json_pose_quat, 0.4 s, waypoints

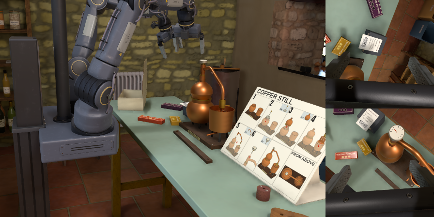R 535 25 400, 31 31 -90, 70 -71 0, 110. L 571 295 368, 40 13 -91, 86 27 43, 110. Base. Camera -143 -1334 546, 36 89 -27, 93 -37 3
{"right": {"position": [0.535, 0.025, 0.400], "rotation": [0.085, -0.901, -0.370, -0.208], "gripper": 0.110}, "left": {"position": [0.571, 0.295, 0.368], "rotation": [0.127, 0.578, 0.787, 0.177], "gripper": 0.110}, "base": [0.000, 0.000, 0.000]}

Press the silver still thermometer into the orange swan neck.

{"done": true}
